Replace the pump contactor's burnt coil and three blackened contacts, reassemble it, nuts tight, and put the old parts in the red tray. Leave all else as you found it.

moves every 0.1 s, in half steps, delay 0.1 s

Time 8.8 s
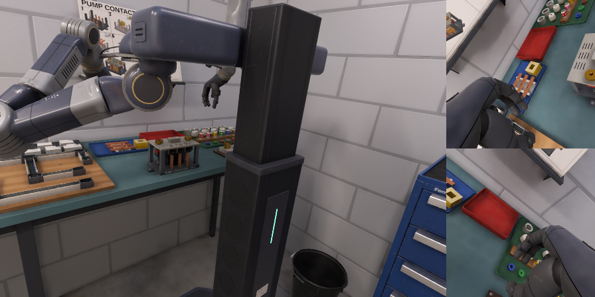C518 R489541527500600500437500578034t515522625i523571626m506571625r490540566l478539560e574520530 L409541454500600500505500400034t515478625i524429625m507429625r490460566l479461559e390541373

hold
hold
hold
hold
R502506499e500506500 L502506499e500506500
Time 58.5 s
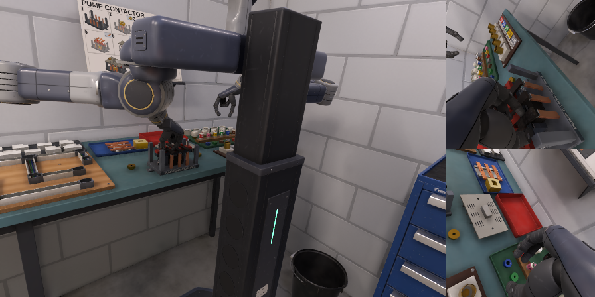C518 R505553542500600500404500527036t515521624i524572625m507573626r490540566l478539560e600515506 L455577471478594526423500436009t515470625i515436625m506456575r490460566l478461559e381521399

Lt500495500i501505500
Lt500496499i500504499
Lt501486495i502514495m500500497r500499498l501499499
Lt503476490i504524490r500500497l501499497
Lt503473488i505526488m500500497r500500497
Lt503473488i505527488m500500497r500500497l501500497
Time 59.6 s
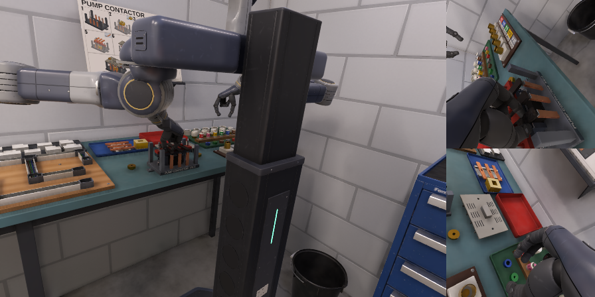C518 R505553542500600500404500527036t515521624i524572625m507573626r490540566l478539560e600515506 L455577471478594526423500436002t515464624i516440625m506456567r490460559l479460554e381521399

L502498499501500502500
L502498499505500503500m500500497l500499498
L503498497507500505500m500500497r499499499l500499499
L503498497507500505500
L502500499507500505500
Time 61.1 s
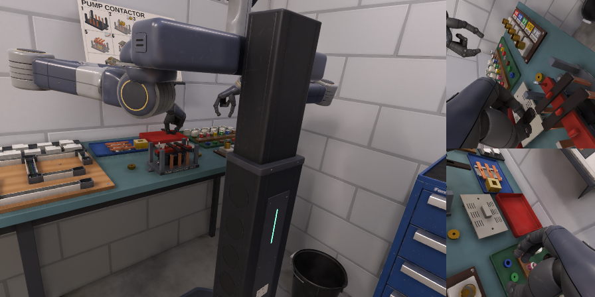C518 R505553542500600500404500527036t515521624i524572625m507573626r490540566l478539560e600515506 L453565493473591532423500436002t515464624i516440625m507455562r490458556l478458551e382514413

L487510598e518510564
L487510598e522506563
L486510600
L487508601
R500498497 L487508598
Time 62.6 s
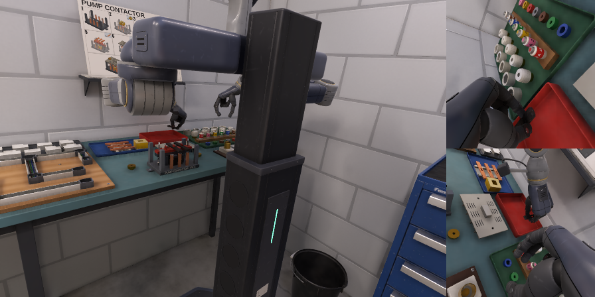C518 R505553542500600500404500527036t515521624i524572625m507573626r490540566l478539560e600515505 L445581566473591532423500436002t516464624i516440625m507455562r490457556l478458551e414529461

L499498496
hold
L500502497501500502500
L503520497506502500500
L506540498510504499500
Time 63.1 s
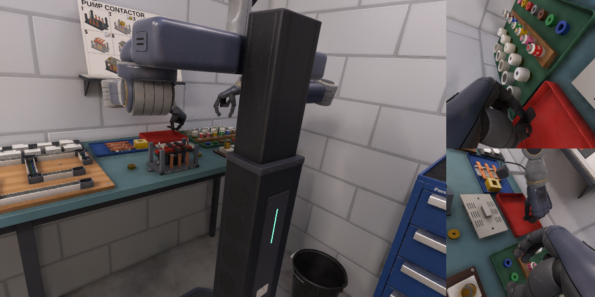C518 R505553542500600500404500527036t515521624i524572625m507573626r490540566l478539560e600515505 L445583566473590534423501437002t516464624i516440625m507455562r490457556l478458551e414531460

L504548499510504499500
L502544499506502500500
L500534497
L502520496
L502508496
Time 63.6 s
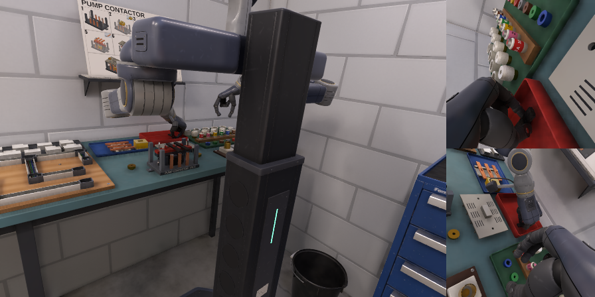C518 R505553542500600500404500527036t515521624i524572625m507573626r490540566l478539560e600515505 L445593566474589538421503438002t516464624i516440625m507455562r490457556l478458551e415537459

hold
L500500497
hold
hold
hold
Lt503480492i503521491
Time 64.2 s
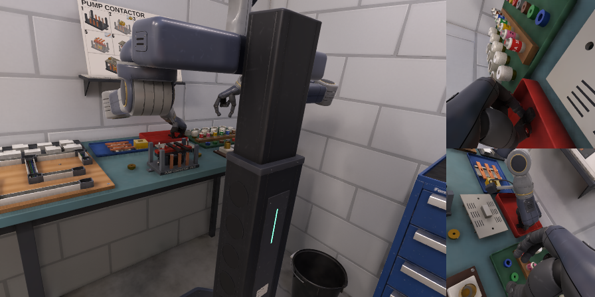C518 R505553542500600500404500527036t515521624i524572625m507573626r490540566l478539560e600515506 L446594567474589538421503438002t516464624i516440625m507455562r490457556l478458551e415538459

Lt501493498i501507498
Lt500501500i500499500
Lt500502500i500498500
Lt500503500i500498500
Lt500505500i500497500
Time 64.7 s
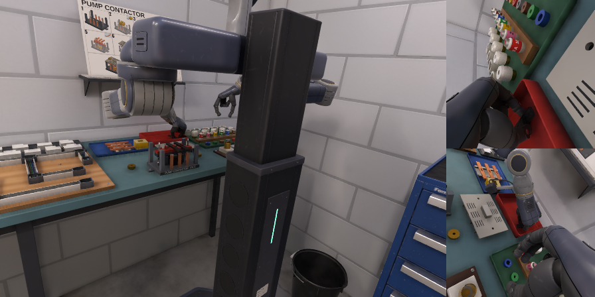C518 R505553542500600500404500527036t515521624i524572625m507573626r490540566l478539560e600515506 L446594567474589538421503438005t515466624i516437626m507455562r490457556l478458551e415538459

Lt500507500i500497499m500501505r500502503l500502503
Lt500507501m500501506r500503504
L499496496t501506501i499500500m500500506r500502506l501502506e500492503
L500478497m500499504l501501503
L500454497m500499503
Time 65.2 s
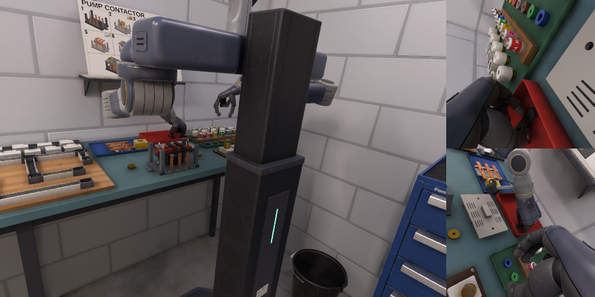C518 R505553542500600500404500527036t515521624i524572625m507573626r490540566l478539560e600515506 L445594566474589538421503438013t514472624i515433625m507456568r490460560l478460554e415537459

L502426496t500499500r500500502l500500502
L502410487t499498500m499500502r500500502
L506418461r500500502e463450482
L512438431499500498500m500500502r500500502l500500502
L516464409496500498500t500499500r500500502
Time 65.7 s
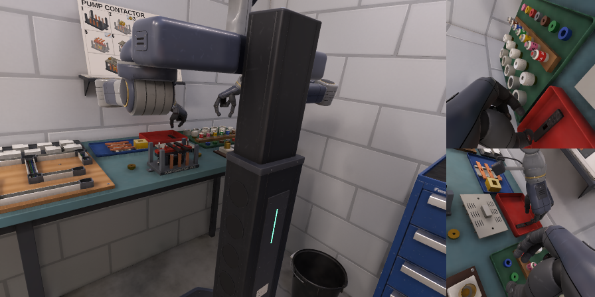C518 R505553542500600500404500527036t515521624i524572625m507573626r490540566l478539560e600515505 L446574561474589538421503438013t515473625i515434625m506455572r490460564l478460558e406525455

L519482399495498497500m500500501e448472450
L519490396495498497500m500501501
L520490395496500498500
L520488395496500498500m500501501
L519488396493500498500e467482449
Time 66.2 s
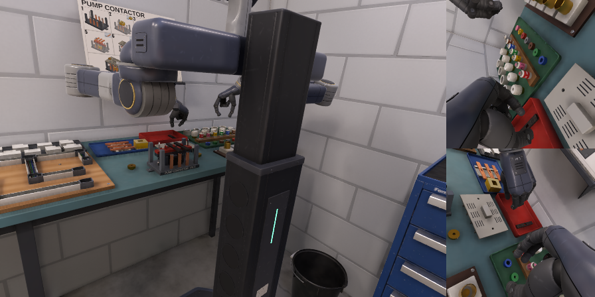C518 R505553542500600500404500527036t515521624i524572625m507573626r490540566l478539560e600515506 L451569534475590535422503438012t515472625i515434625m506456573r490460566l478461559e393519440

L519488396e472476450
L520490395495500497500m500500501e474482449
L520492395495498497500e477490449
L520486398496498498500e483482453
L520488398494500500500
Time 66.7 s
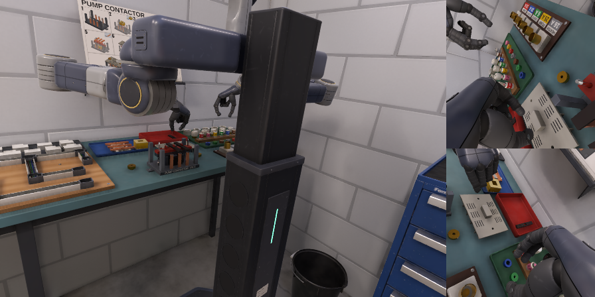C518 R505553542500600500404500527036t515521624i524572625m507573626r490540566l478539560e600515506 L456567506477592531423502437012t515472625i515434625m506456574r490460566l478461559e386514425

L520488398495500497500
L519494399495500497500
L518504405496500498500e489496457
L512522431
L507536462497500500500
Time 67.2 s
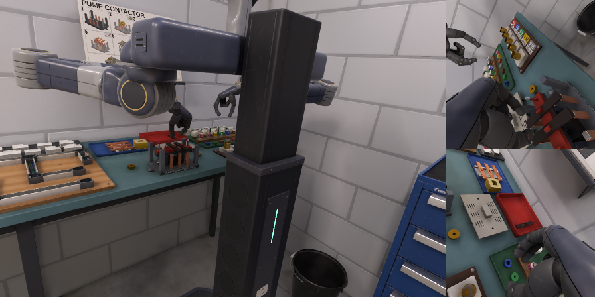C518 R505553542500600500404500527036t515521624i524572625m507573626r490540566l478539560e600515506 L461566479478593528423501437012t515472625i515434625m506456574r490460566l478461559e382514413

L504528486
hold
hold
L500498497
L500500497
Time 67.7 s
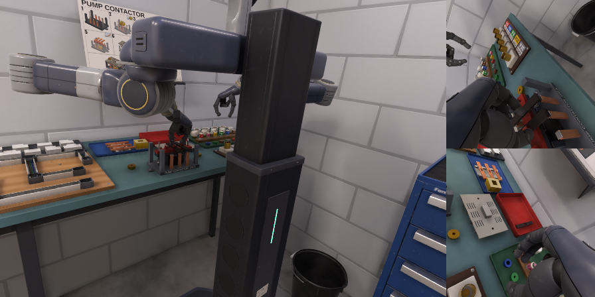C518 R505553542500600500404500527036t515521624i524572625m507573626r490540566l478539560e600515506 L462571477478594526423500437012t515472625i515434625m506456574r490460566l478461559e382516413

L500512494500498500500
L500524494
L502528496
L500526497
L500516497
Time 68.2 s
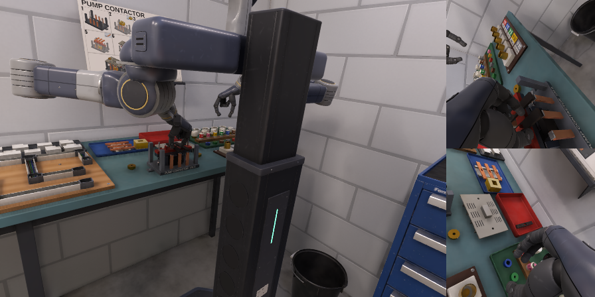C518 R505553542500600500404500527036t515521624i524572625m507573626r490540566l478539560e600515506 L462576476478594526423500436012t515472625i515434625m506456574r490460566l478461559e382521414

hold
hold
Lt500495500i500505500
Lt500494500
Lt500494500i501506500
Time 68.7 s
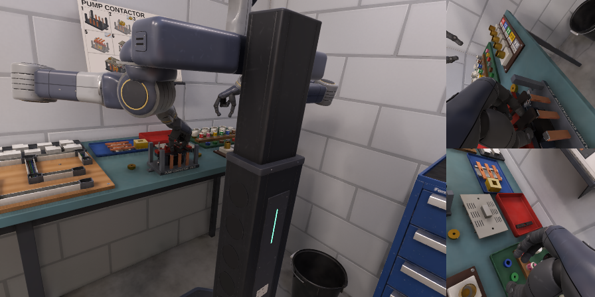C518 R505553542500600500404500527036t515521624i524572625m507573626r490540566l478539560e600515506 L462577476478594526423500436007t515469625i515438626m506456574r490460566l478461559e382522414

Lt500494500i501506500
Lt501495498i501506498
Lt502484494i503516494m500500497r500500498l501500498
Lt503475489i505525488r500500497
Lt503472488i505527488m500500497l501500497
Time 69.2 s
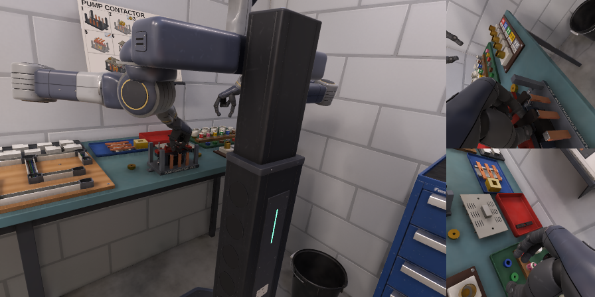C518 R505553542500600500404500527036t515521624i524572625m507573626r490540566l478539560e600515506 L462577476478594526423500436002t515466624i516440625m507456572r490460564l479461558e382522414

Lm500500497r500500497
Lm500500497r500500497l501500498
Li505527487m500500497r500500497l500500498
Lm500500497r500500497l500500498
hold
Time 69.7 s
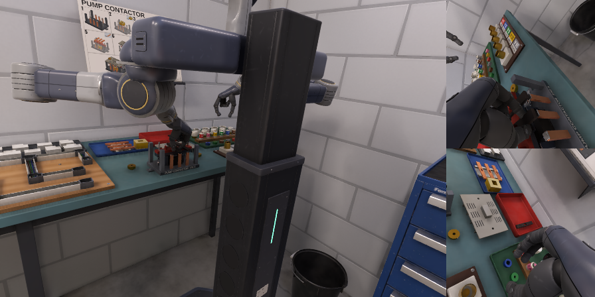C518 R505553542500600500404500527036t515521624i524572625m507573626r490540566l478539560e600515506 L462577476478594526423500436002t515465624i516441625m507456568r490460560l479460554e382522414

Lm500500497r500499497l500499498
L500498497503500503500
L502498499505500503500t504473488m500500497l500499498
L502500499507500505500m500500497r499499498
L500498497507500505500
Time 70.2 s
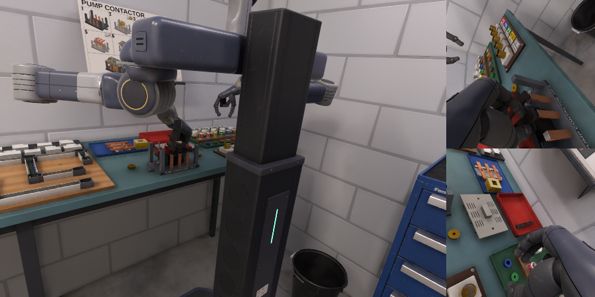C518 R505553542500600500404500527036t515521624i524572625m507573626r490540566l478539560e600515506 L462577476476593529423500436002t515465624i517441625m507456564r490459557l478459552e382523414

L503498497507500505500
L503496497505500503500m500499500r500498499l500499499e501494507
L503480497503500503500e499478508
L500460500
L495446512
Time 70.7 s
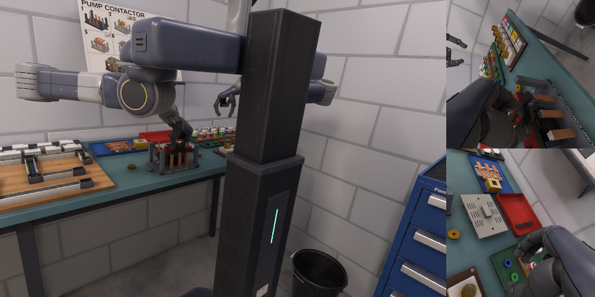C518 R505553542500600500404500527036t515521624i524572625m507573626r490540566l478539560e600515506 L462574476473591532423500436002t515465624i517441625m507455563r490457556l478458551e382521416

L491442529
L483462560
L475488588e508490528
L472504601e511498538
L470508603e511508541
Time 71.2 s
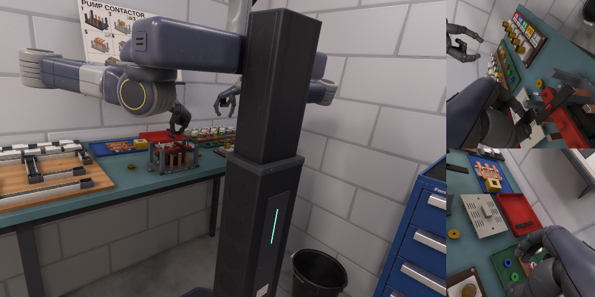C518 R505553542500600500404500527036t515521624i524572625m507573626r490540566l478539560e600515506 L457565495473591532423500436002t515465624i517440625m507455563r490457556l478458551e384513422

L470510600t505473488e513514542
L470512597e518512545
L472512599e519516550
L472508601e525518553
Re497496503 L470510600e527518553
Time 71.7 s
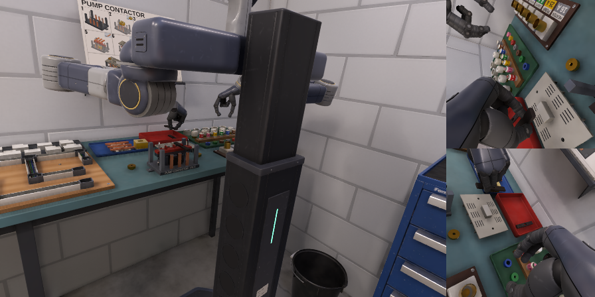C518 R505553542500600500404500527036t515521624i524572625m507573626r490540566l478539560e600514506 L449568524473591532423500436002t516465624i517440625m507455563r490457556l478458551e390516435

L469514598e532526555
L470510600e537526555
L472512599e544528557
L472518596e551526559
L474528589
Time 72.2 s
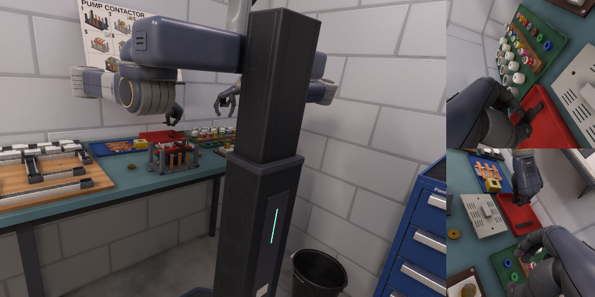C518 R505553542500600500404500527036t515521624i524572625m507573626r490540566l478539560e600515505 L441572552473591532423500436002t516465624i517440625m507455563r490457556l478458551e401523451

L483540560
L491548526
L495532504
hold
hold
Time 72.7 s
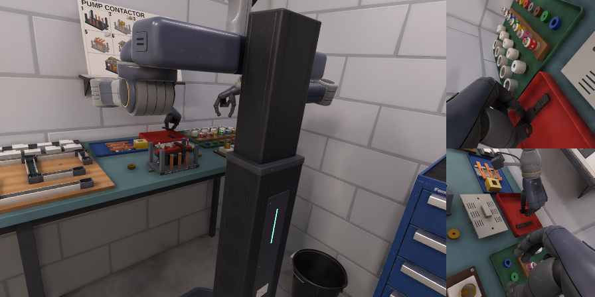C518 R505553542500600500404500527036t515521624i524572625m507573626r490540566l478539560e600515505 L439581561473591532423500436002t516465624i517441625m507455563r490457556l478458551e408529456

L500498497
hold
L502502499
L500520497507502499500
L500540497511504498500
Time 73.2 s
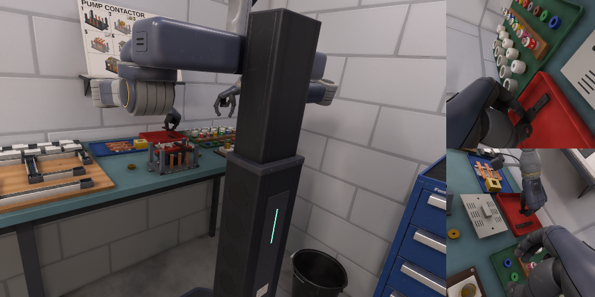C518 R505553542500600500404500527036t515521624i524572625m507573626r490540566l478539560e600515505 L439583561473590534423501436002t516465624i517440625m507455563r490457556l478458551e408531455

L499548496e501532492
L500544497504502499500e506524498
L500532497
L502520496
L500508497
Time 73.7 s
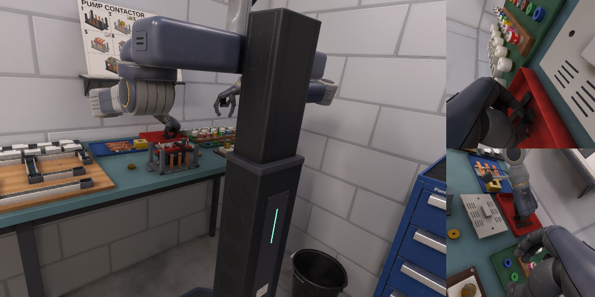C518 R505553542500600500404500527036t515521624i524572625m507573626r490540566l478539560e600515505 L439594561475589538422505438002t516465624i517441625m507455563r490457556l478458551e408537454

hold
hold
hold
Lt502486496i501514495
Lt501500500i500501500
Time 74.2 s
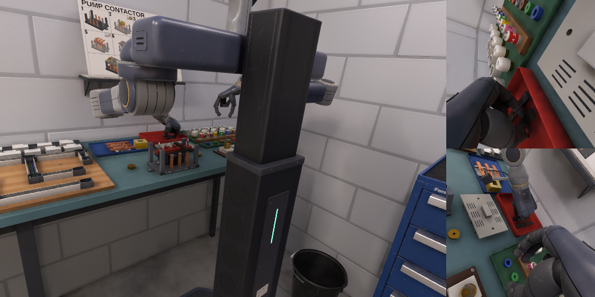C518 R505553542500600500404500527036t515521624i524572625m507573626r490540566l478539560e600515505 L439594561475589538422505438003t516465624i517440626m507455563r490457556l478458551e408538454

Lt500502500i500499500
Lt501503500i501498500
Lt501504500i500497500
Lt501506500i500496499m500501503r500501502l500501501
Li499496499m500501506r500504504l501503503
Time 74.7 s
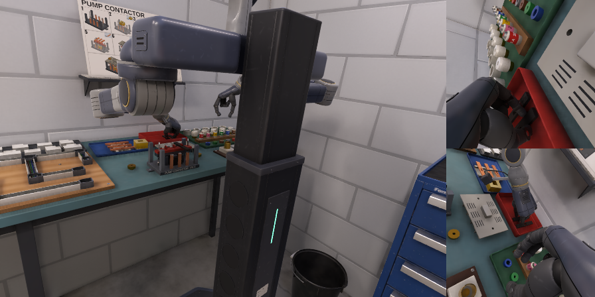C518 R505553542500600500404500527036t515521624i524572625m507573626r490540566l478539560e600515505 L439594561475589538422505438008t515468624i517436626m507455564r490457556l478458551e408538454

Lt500506501i499499500m500502507r500501505l500501504
L499488496t500505501m500501507r500501503l500501503
L499468496i499501500r500499505l501500506
L500440497t500501501
L503412495t500498500m499499502
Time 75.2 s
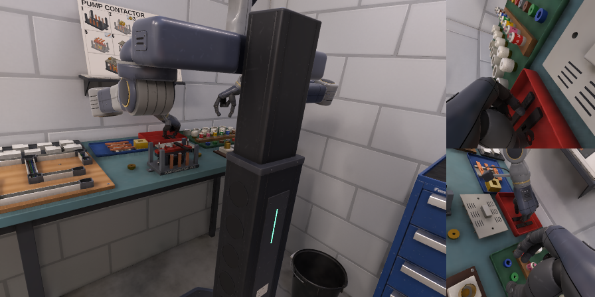C518 R505553542500600500404500527036t515521624i524572625m507573626r490540566l478539560e600515505 L439587561475589538422505438014t515474625i515435625m507457573r490459563l479461558e407535454

L510410475r500500502l500500501e477446491
L521428442497500500500
L530452416496498498500r500501501
L535472403496498498500r500501501e457468450
L538484398496500498500e464470455
